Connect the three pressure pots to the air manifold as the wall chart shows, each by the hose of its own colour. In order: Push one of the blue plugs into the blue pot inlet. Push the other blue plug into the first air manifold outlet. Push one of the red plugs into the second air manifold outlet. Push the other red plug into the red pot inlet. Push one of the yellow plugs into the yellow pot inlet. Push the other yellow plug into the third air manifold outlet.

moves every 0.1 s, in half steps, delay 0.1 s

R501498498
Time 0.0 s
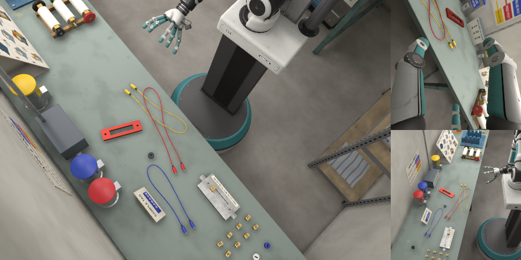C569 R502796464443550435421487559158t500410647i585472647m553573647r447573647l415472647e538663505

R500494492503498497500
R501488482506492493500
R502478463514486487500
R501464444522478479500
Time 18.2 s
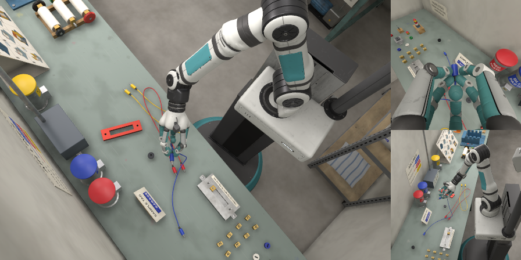C569 R515762323496564423444562554019t500476647i523492647m507501645r512483593l491494648e568631368

R454586537502534501500
R452584530502542501500
R452582524502546501500
R455580520502548501500
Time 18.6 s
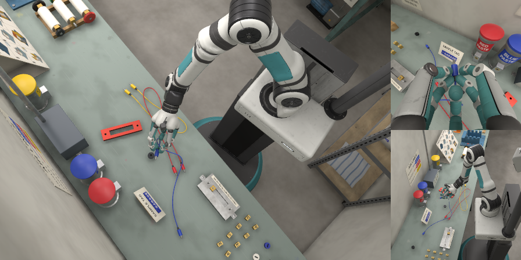C569 R504781330476564427460562568019t500476647i523492647m508501645r512483593l491494648e552642373

R453578518502548501500
R449578517502548501500
R445578518501548502500
R435574517501546502500
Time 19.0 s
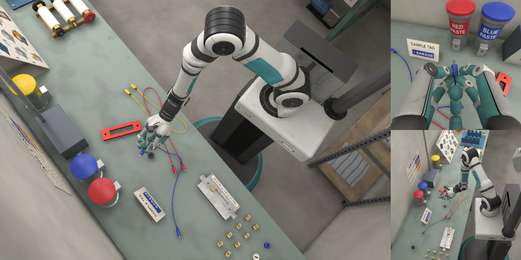C569 R492799335453565440487562577019t500476647i523492647m508501645r512483593l491494648e540656372

R425568514502540501500
R420556504500528500500
R419544494499518502500
R430534482501510502500
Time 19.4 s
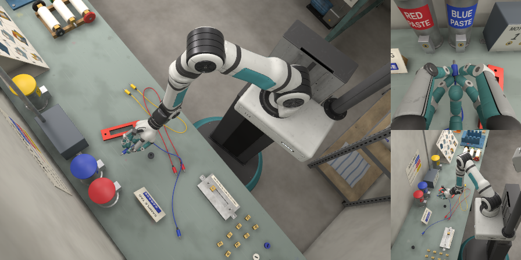C569 R475813337440565454506562578019t500476647i523492647m508501645r512483593l491494648e531670367

R447524475502506501500
R463516475
R479510479
R490504491499500502500
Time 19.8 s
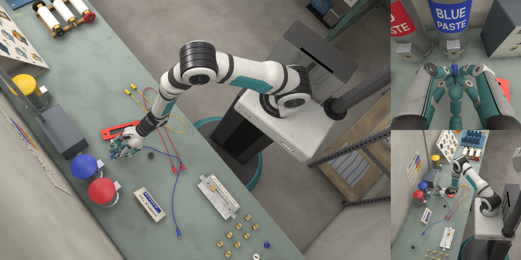C569 R464819332438565457509561579019t500476647i523492647m508501645r512483593l491494648e527678362

R499500498
hold
hold
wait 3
R493496496500498500500
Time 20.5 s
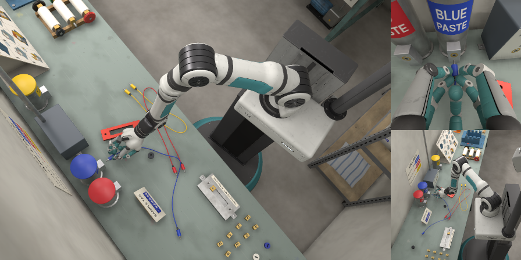C569 R463819332437565456509561578019t500476647i523492647m508501645r512483593l491494648e527680361

R486496492500496500500
R488498492
R492498491
R494496492
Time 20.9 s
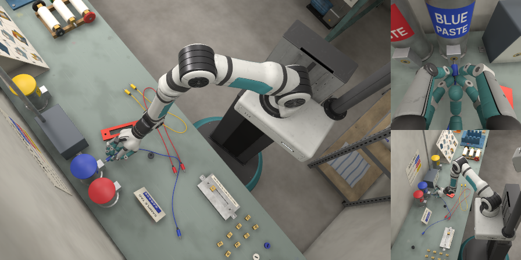C569 R460819330438565455508561579019t500476647i523492647m508501645r512483593l491494648e527680360

R493494494
R491494493
R488494490
R487492488
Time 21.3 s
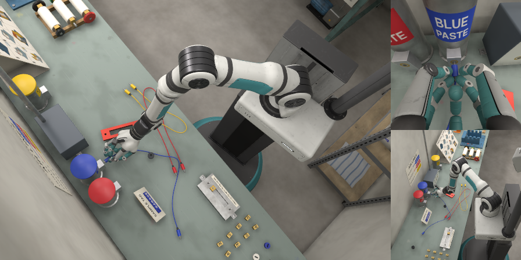C569 R459819329438565455508561579019t500476647i523492647m507502646r512483593l491495648e527681359

R485492487m492491493
R482490484l513502493
R480490482m493488492
R476490481m493489492l513501493
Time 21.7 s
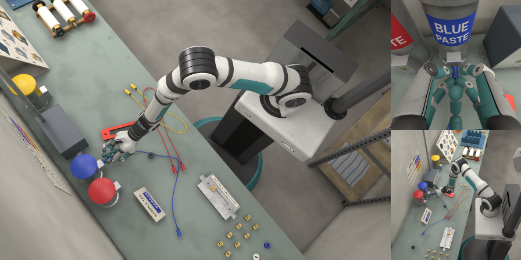C569 R457818327439566456508561579020t500476647i523492647m505505647r512483593l490498648e527680358

R476490481
R471488477
R469490477
R471490477
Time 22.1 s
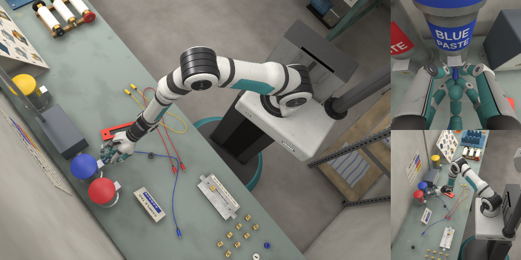C569 R456817326439566456509561579021t500476647i523492647m504509647r512483593l488502648e527680357

hold
R472492480
R476494483
R484500489
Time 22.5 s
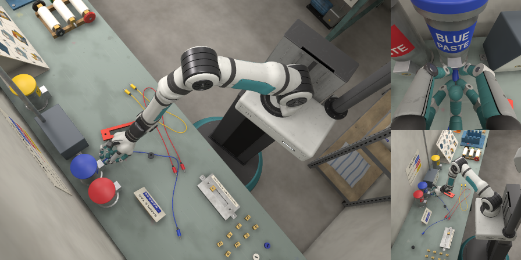C569 R455816326440567457509560579022t500476647i523492647m502512647r512483593l486505648e528679357

R496508499
R507514506
R512514510m494487492l514499493
R510508509m491492493l511504494
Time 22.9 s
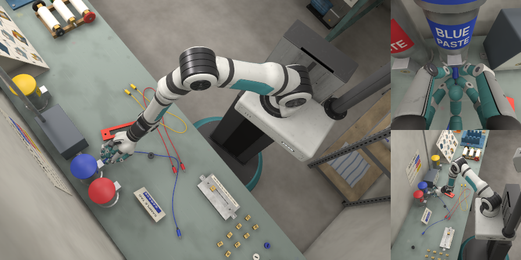C569 R456818327439566456508561579020t500476647i523492647m506505646r512483593l490498648e527680358

hold
hold
Rm490494493l510507494
Rm490492493l511506494
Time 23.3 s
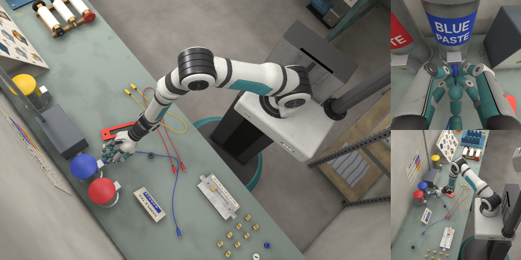C569 R457819327438565455507561579020t500476647i523492647m508502646r512483593l492494648e526681359

Rm490491493l512506494
Rm502503500l497499500
Rm505508501l491498501
Rm503509501l490500501
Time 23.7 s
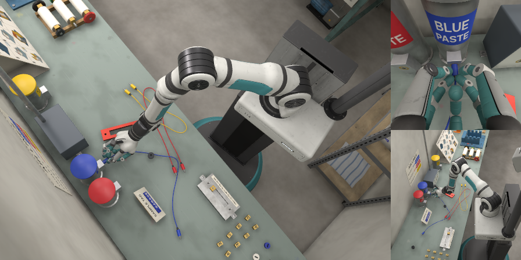C569 R457819328438565455507561579020t500476647i523492647m508500645r512483593l492493648e527681359

Rm503509501l490500501
Rm503510501l496501499
Rm501507501
Rm500505501l501501498
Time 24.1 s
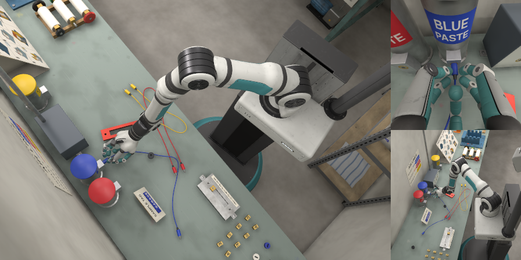C569 R458819328438565455508561579025t500476647i523492647m512510646r512483593l482493649e527681359

Rm499502501
Rm499501500
hold
Rm499500500
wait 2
R507486504
R515472504500498500500
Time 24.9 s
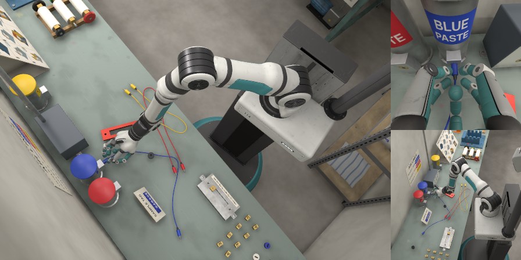C569 R457819328438565455508561579027t500476647i523492647m511515647r512483593l483494647e527681359

R533462493500488500500
R552460477498476499500
R565470454498462499500
R574484436500452500500
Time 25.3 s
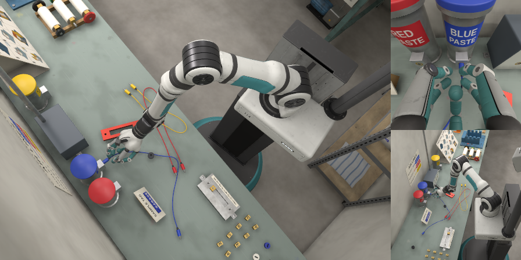C569 R464812326443565450500562579027t500476647i523492647m511515647r512483593l483494647e529674360

R578492429500448500500
R578492429498448499500
R577492428498448499500
R577492426498448499500
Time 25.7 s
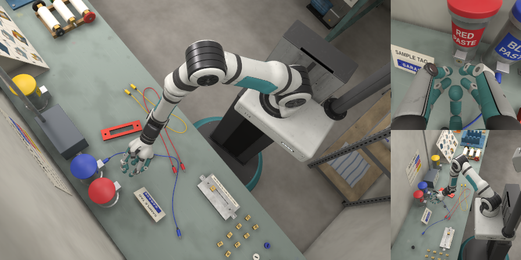C569 R481810311465565432472562574027t500476647i523492647m511515647r512483593l483494647e531671357

R577492426498448499500
R577492426500446500500
R577492426500446500500
R577492426498448499500
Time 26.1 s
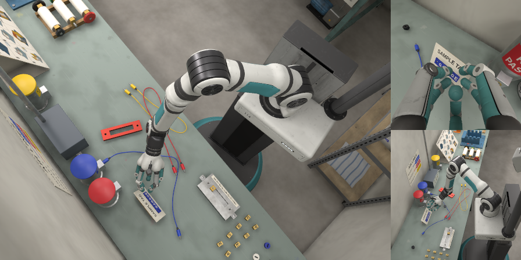C569 R499808294494565424446562557027t500476647i523492647m511515647r512483593l483494647e533670349

R577494426498450499500
R575500428500454500500
R571512433500464500500
R564522441499476498500
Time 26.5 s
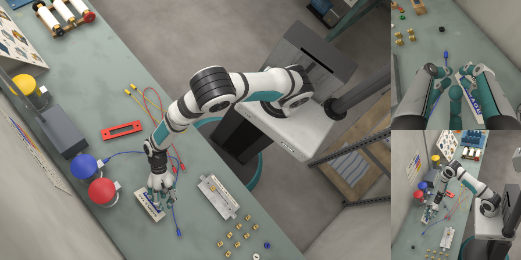C569 R516808278522565427428561533027t500476647i523492647m511515647r512483593l483494647e536672337

R546524461498488499500
R528518481
R512508493500500500500
hold
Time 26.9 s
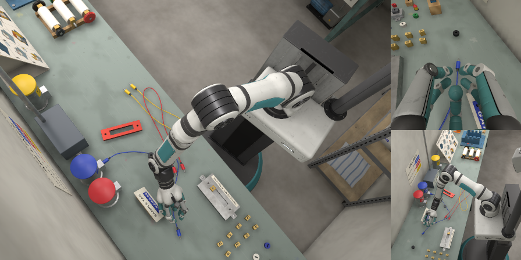C569 R527813269530564430425562524027t500476647i523492647m511515647r512483593l483494647e538676329

hold
hold
hold
R504508493500502500500
R507520481500506500500
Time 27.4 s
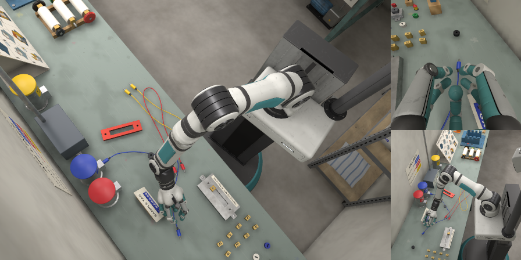C569 R527813268530564430426562525027t500476647i523492647m511515647r512483593l483494647e538676328

R511534468498510499500
R511544460498514501500
R510546465499512502500
R509538476
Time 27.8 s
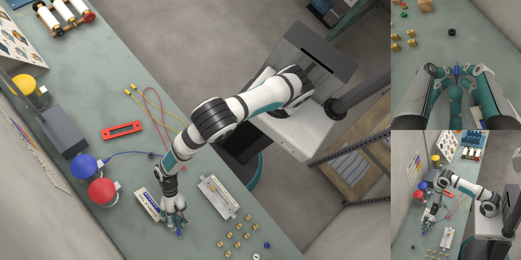C569 R529822261525564427428562530027t500476647i523492647m511515647r512483593l483494647e538683323

R506528487500502500500
R504520493
R501510496
R502504501m499502501l498502500
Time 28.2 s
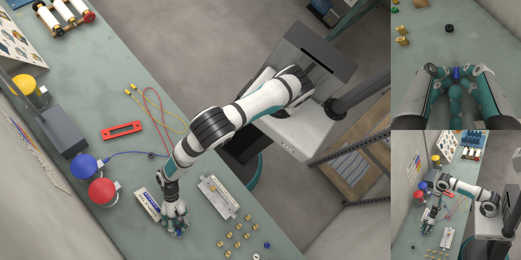C569 R530828257524564427428562531026t500476647i523492647m511512646r512483593l485493646e538689319

Rm499505502l495504501
Rm498508503l493505502
Rm498511503l492507502
Rm498513504l490508503
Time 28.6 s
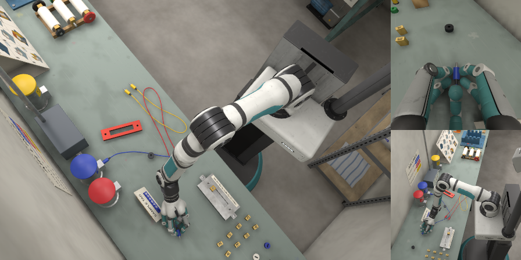C569 R530828257524564427428562531025t500476647i523492647m511512646r512483593l484493646e538690319

Rm499515504l489509503
hold
hold
Rm494491498l509503499
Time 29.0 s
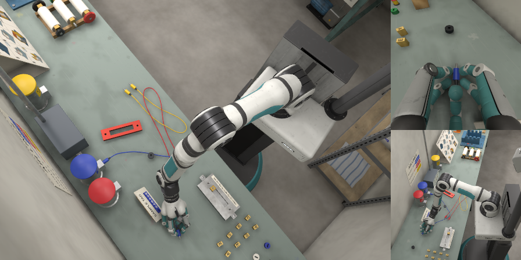C569 R530827257524563426428562531026t500476647i523492647m509514646r512483593l483495646e539689319

Rm492487494l514504494
hold
Rm496495497l505503497
Rm495498498l503505499
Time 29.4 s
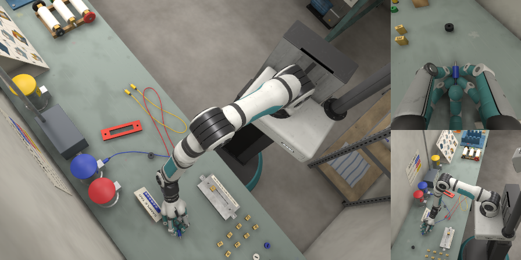C569 R530828257524564427428562531021t500476647i523492647m507506644r512483593l491495644e538690319

Rm494496497l504505498
Rl505505498
Rm494494496
Rl506504497
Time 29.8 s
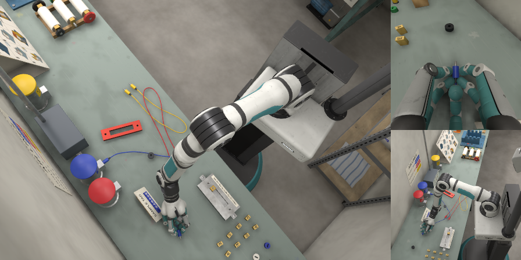C569 R530828257524564427428562531021t500476647i523492647m507507645r512483593l491496645e538690319

Rm494493496
hold
hold
R501488502
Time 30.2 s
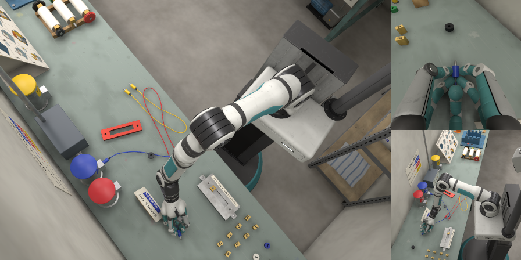C569 R530828257524564427428562531020t500476647i523492647m507506646r512483593l491495646e538690319

R503478503
R505468504
R505464504
R505468505
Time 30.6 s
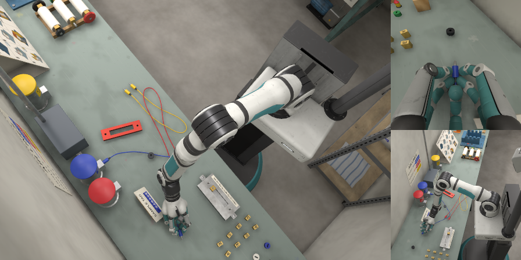C569 R531823258523564427428562531020t500476647i523492647m506505645r512483593l491495646e539686319

R503476505
R501486502
hold
hold
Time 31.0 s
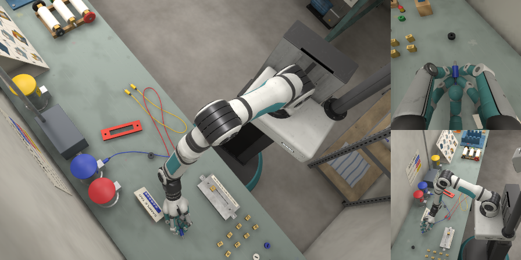C569 R531819258524564427428562531020t500476647i523492647m506505645r512483593l491495646e540681320

R499490512500502500500
R495476526
R489458545500504500500
R484442562498506499500
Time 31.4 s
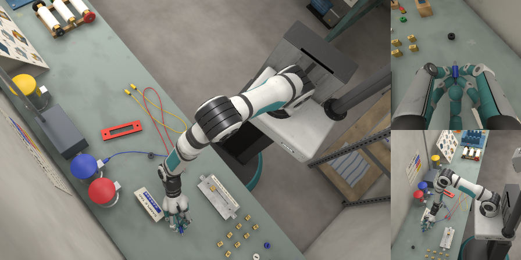C569 R530816262523564427429562532020t500476647i523492647m506505645r512483593l491495646e540678322

R481432574498508499500
R480428579500508500500
R481428580500506500500
R481428580500506500500
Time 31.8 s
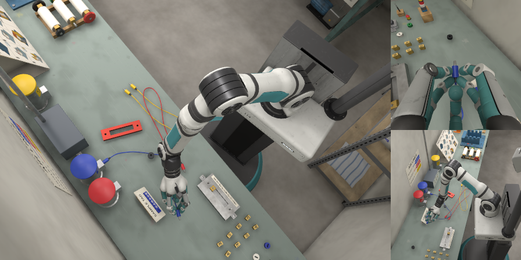C569 R526801278518564425431562536020t500476647i523492647m506505645r512483593l491495646e540665335

R480428579500508500500
R480428579501508498500
R480428578501506498500
R480426578502506501500
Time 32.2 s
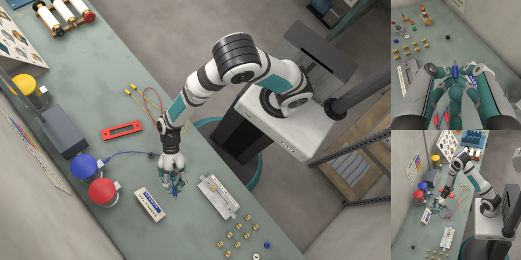C569 R521785295514564424433562540020t500476647i523492647m506505645r512483593l491495646e546651350

R477424574500508500500
R473422571500508500500
R472420569500506500500
R469418564500506500500
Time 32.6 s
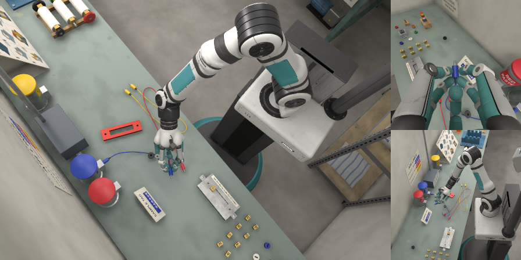C569 R515768312509564424435562544020t500476647i523492647m506505645r512483593l491495646e556639362

R465416559496508499500
R462416554492508498500
R459414551490508499500
R456412546488506499500
